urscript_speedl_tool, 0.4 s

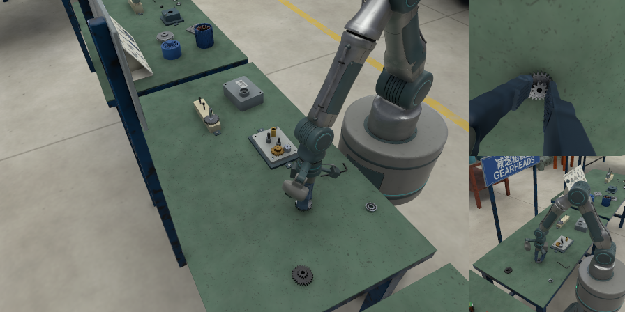R 147 870 638, -6 99 -14, -40 -15 -91, 24. Base. Camera 1717, -5 72 70, 100 6 0

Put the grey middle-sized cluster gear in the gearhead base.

speedl(in_tool([-0.038, -0.027, -0.156, -0.01, -0.04, 0.21]), a=5)
rq_move(213)
set_base([0.000, 0.000, 0.000])
